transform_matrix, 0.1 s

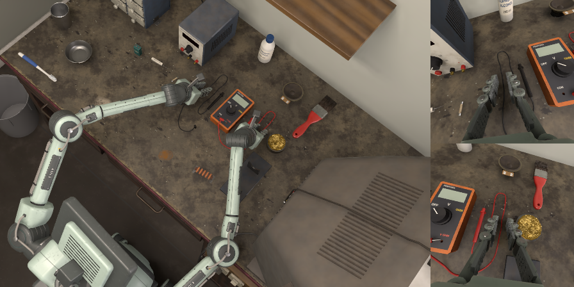R 854 -79 811, 64 1 -77, 1 -100 0, 20. L 850 179 807, 70 -3 -71, -4 -100 0, 20. Camera 155 -328 2394, 32 19 -93, 65 -76 7
right matrix: 0.767 0.012 0.642 0.854 0.011 -1.000 0.006 -0.079 0.642 0.003 -0.767 0.811; gripper: 0.020
left matrix: 0.709 -0.044 0.703 0.850 -0.030 -0.999 -0.033 0.179 0.704 0.002 -0.710 0.807; gripper: 0.020

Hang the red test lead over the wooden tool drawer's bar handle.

right matrix: 0.767 -0.006 0.642 0.862 -0.003 -1.000 -0.006 -0.080 0.642 0.002 -0.767 0.793
left matrix: 0.709 -0.044 0.704 0.855 -0.029 -0.999 -0.033 0.180 0.705 0.003 -0.710 0.790
